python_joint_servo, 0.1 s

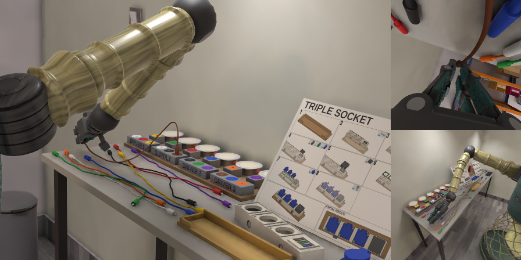R joints 113 22 42 104 -23 21 135, 843 87 900, 59 67 -45, -77 63 -5, 12. Torso joints 605. Camera -924 -935 1422, 91 33 -24, 35 -94 4
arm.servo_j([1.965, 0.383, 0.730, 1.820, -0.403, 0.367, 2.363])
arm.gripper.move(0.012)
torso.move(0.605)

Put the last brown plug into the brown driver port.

arm.servo_j([2.077, 0.388, 0.674, 1.835, -0.413, 0.220, 2.319])
arm.gripper.move(0.000)
